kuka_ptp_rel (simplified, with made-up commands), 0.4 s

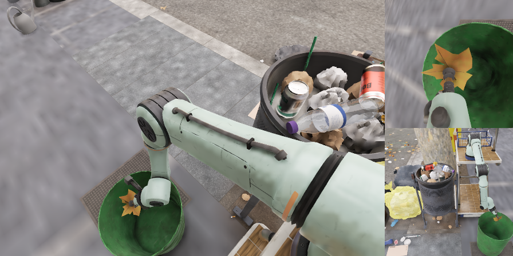R joints -2 103 9 73 136 36 18, 772 164 536, 48 52 -71, 49 -83 -27, 0. Camera 420 77 1368, 44 -34 -83, -69 -72 -7

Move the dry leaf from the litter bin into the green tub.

PTP_REL {A1 0.10, A2 0.08, A3 0.01, A4 -0.24, A5 -0.28, A6 -0.13, A7 0.22}
